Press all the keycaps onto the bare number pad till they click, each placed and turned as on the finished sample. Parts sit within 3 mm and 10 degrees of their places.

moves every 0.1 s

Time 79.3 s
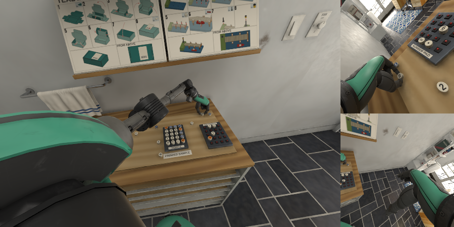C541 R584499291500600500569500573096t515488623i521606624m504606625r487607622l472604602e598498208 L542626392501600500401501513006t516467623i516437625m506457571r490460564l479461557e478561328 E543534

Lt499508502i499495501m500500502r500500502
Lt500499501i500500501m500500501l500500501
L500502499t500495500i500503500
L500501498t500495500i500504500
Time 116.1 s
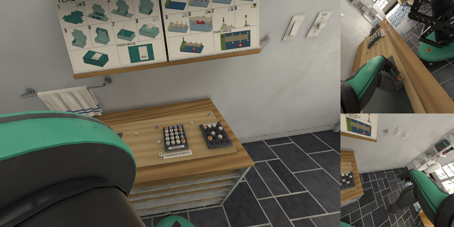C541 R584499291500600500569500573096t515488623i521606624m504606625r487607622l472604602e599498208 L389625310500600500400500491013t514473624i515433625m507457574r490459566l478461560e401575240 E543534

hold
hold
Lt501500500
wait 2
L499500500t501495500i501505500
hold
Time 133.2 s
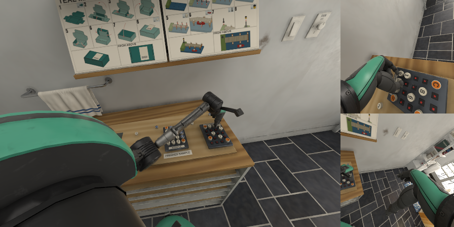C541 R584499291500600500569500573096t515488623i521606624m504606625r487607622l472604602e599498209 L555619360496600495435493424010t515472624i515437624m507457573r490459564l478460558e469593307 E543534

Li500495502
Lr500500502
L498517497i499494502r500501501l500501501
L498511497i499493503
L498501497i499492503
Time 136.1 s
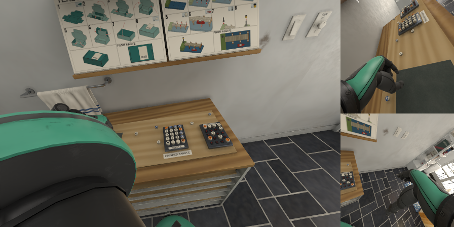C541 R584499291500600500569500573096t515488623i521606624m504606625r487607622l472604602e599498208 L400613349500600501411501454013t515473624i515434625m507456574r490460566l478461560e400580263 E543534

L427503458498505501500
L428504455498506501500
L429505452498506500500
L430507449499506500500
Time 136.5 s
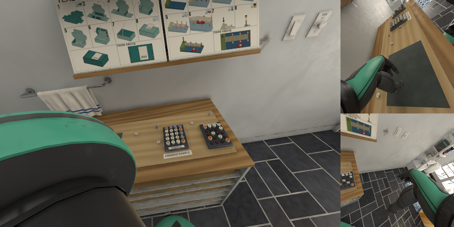C541 R584499291500600500569500573096t515488623i521606624m504606625r487607622l472604602e599498208 L372613332500600501408501462013t515473624i515434625m507456574r490460566l478461560e395573260 E543534

L436509449499505500500
L446510454498504501500
L461509464498503501500
L477506477
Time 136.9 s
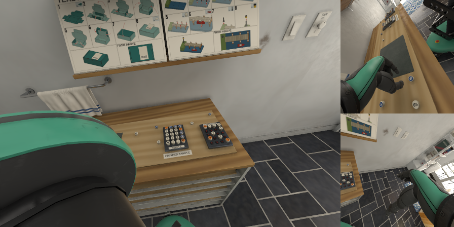C541 R584499291500600500569500573096t515488623i521606624m504606625r487607622l472604602e599498208 L350616315500600501405501467013t515473624i515434625m507456574r490460566l478461560e391564262 E543534

L489504488
hold
hold
hold
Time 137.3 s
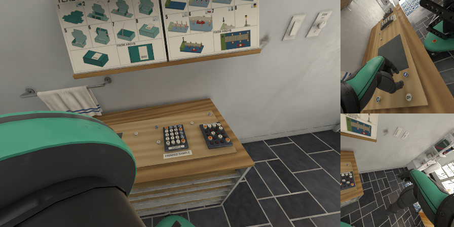C541 R584499291500600500569500573096t515488623i521606624m504606625r487607622l472604602e599498208 L347617312500600500405500468013t515473624i515434625m507456574r490460566l478461560e390563263 E543534

hold
hold
L506509498500501500500
L512517496500502500500
L511521496
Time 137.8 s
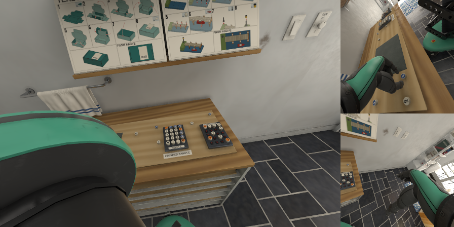C541 R584499291500600500569500573096t515488623i521606624m504606625r487607622l472604602e599498208 L350621311500600500405500469013t515473624i515434625m507456574r490460566l478461560e391565261 E543534

L506519497
L502514499
L501510500
hold
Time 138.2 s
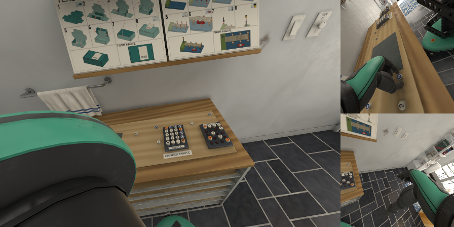C541 R584499291500600500569500573096t515488623i521606624m504606625r487607622l472604602e599498208 L351626310500600500405500469013t515473624i515434625m507456574r490460566l478461560e393568260 E543534

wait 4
L499500500t500496500i500504500
hold
Lt500496500
Lt500496500i501505500
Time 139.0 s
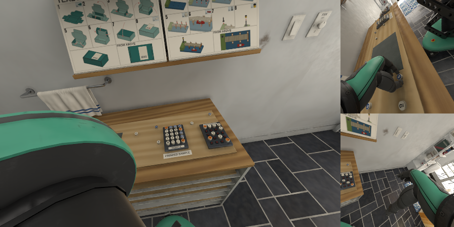C541 R584499291500600500569500573096t515488623i521606624m504606625r487607622l472604602e598498208 L351626311500600500405500469008t515469624i515436625m507456574r490460566l478461560e392568261 E543534

L500495500t500496500i501505500
L500489500t499499500i500503500
L504487501500501500500t500496499i500504499
L510489502t501492497i501507497m500500497r500500497l501499498
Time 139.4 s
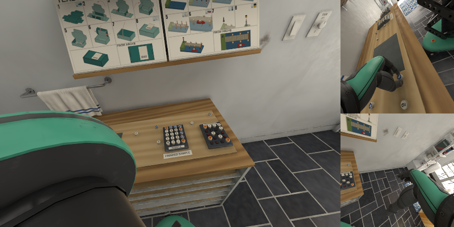C541 R584499291500600500569500573096t515488623i521606624m504606625r487607622l472604602e599498208 L351623311500600500405500470007t515469625i515438626m507456574r490460566l478461560e392567259 E543534

L527486506500503500500t501495498i501504498
L544481510500504500500t501494499i501506499m500500497r500500497l501500497e510512474
L562479514500506500500m500500497r500500497l500500498e509508470
L575482517500507499500t501493499i501507499m500500497l500500498e510507473
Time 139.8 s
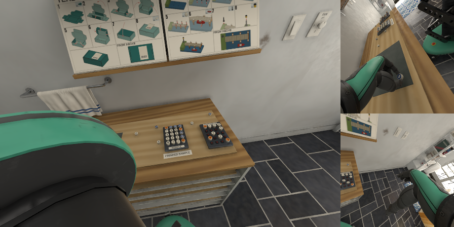C541 R584499291500600500569500573096t515488623i521606624m504606625r487607622l472604602e599498208 L367616314499600500403499475006t515468624i515438626m507456570r490460562l479461556e395570250 E543534

L582489518500508498500t500492498i501508498m500500497r500499498l500500498e512512482
L583495519500508498500t500491497i501509497m500500497r500499498l500499498e513516491
L583499519500507498500t501490497i502510497m500500497r500499497l501499498
L583499519500507498500t502489497i502511497m500500497l501499498
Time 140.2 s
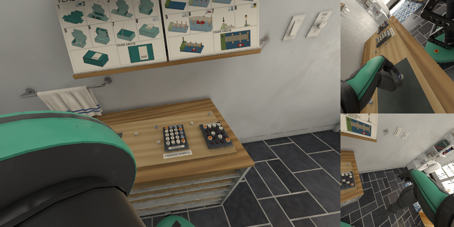C541 R584499291500600500569500573096t515488623i521606624m504606625r487607622l472604602e599498208 L399613322499600499401499485005t515467624i516439626m507456567r490459559l479460554e400576245 E543534

L583499518501508499500m500500497r500499498l500499498
L583499518501508499500i501511496m500499498r500499498
L583500519500508499500t501489497m500499498l500499498
L582500519500508499500
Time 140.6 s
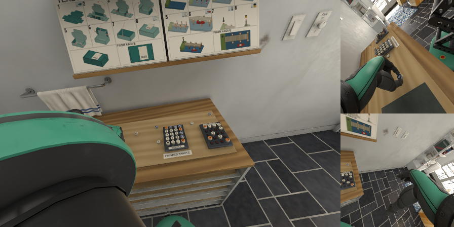C541 R584499291500600500569500573096t515488623i521606624m504606625r487607622l472604602e598498208 L427613328499600500400499495005t516467624i516439626m507456564r490458557l478459552e402581252 E543534

L582500519500508499500r499499499
L582499519501508499500
L582499519501507499500
L582499519501507499500
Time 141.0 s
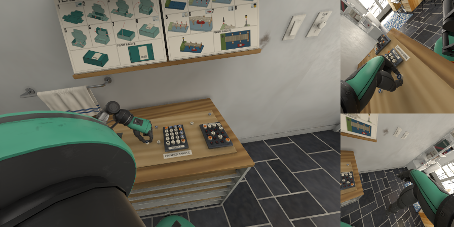C541 R584499291500600500569500573096t515488623i521606624m504606625r487607622l472604602e599498208 L464613336499600500400499507006t516467624i515439625m507455563r490457556l478458551e405584270 E543534

L582500519500507499500
L581500519500508499500
L580501520501507499500e537498563
L580501521501507499500e549502557
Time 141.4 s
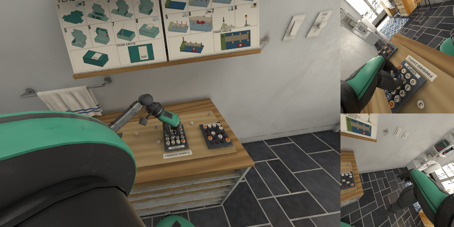C541 R584499291500600500569500573096t515488623i521606624m504606625r487607622l472604602e599498208 L497613343499600499402499518006t516467624i515439625m507455563r490457556l478458551e415583296 E543534

L580502521501507499500e561505548
L578504521501507499500e568506539
L569505518501506499500
L557505515501505499500
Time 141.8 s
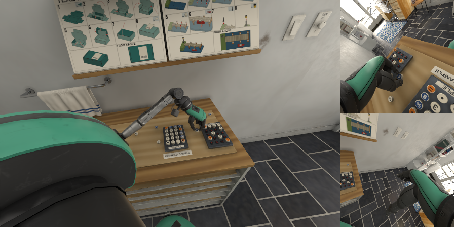C541 R584499291500600500569500573096t515488623i521606624m504606625r487607622l472604602e598498208 L527615351499600499404499528006t516467624i515439625m507455563r490457556l478458551e440585313 E543534

L537503510501503499500
L520502506501502499500
hold
Lt500492498i501508498
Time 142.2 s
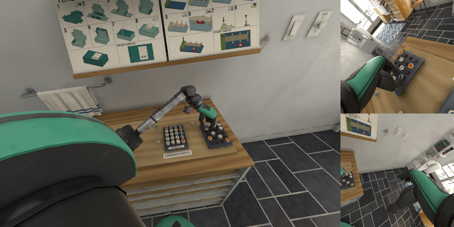C541 R584499291500600500569500573096t515488623i521606624m504606625r487607622l472604602e598498208 L538616353500600500405500531006t516467624i515439625m507455563r490457556l478458551e451585316 E543534

L500500500t500495499i501505499m499500501r500500501l500501501
Lm499501503r500500502l500501502
Lr500501503
Lm500500503l501501502
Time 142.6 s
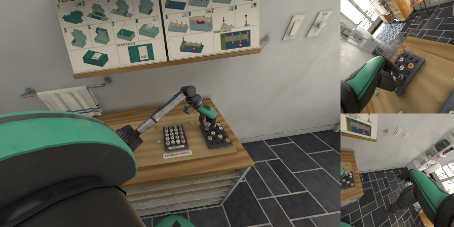C541 R584499291500600500569500573096t515488623i521606624m504606625r487607622l472604602e598498208 L538616353500600500405500531006t516468625i516438626m506456565r490458558l478459553e451585316 E543534

hold
hold
L501503501
L502506502500501500500
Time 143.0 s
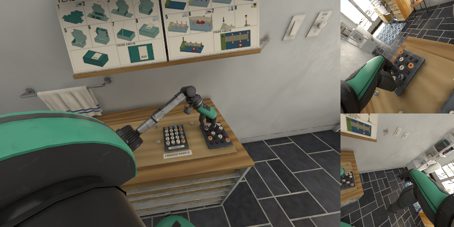C541 R584499291500600500569500573096t515488623i521606624m504606625r487607622l472604602e598498208 L538616353500600500405500531006t516468625i516438626m506456567r490459559l479460554e451585316 E543534

L502510501
L501511500
L500510500
L500507500
